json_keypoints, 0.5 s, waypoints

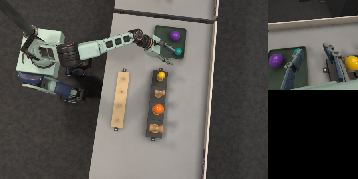R 755 82 137, 75 -7 -66, 7 -98 18, 67. Base. Camera 609 -371 1499, -3 17 -98, 99 13 0
{"arm": {"points": [665.4, 89.9, 216.2, 752.1, 124.6, 129.3, 758.2, 39.4, 144.7]}, "base": [0.0, 0.0, 0.000]}

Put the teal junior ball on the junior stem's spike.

{"arm": {"points": [685.1, 162.2, 171.8, 770.9, 197.4, 84.1, 781.8, 113.6, 104.0]}, "base": [0.0, -0.1, 0.000]}
